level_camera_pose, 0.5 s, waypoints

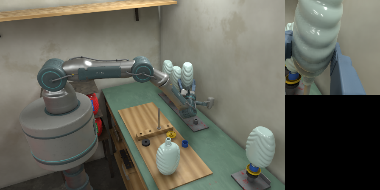R 292 615 1242, 27 -27 92, 96 6 -27, 76. Base. Camera 867, -2 49 87, 100 5 0
R573654560527473592596506473076 B500500500

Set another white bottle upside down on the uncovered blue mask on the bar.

R573666560528473592596507473066
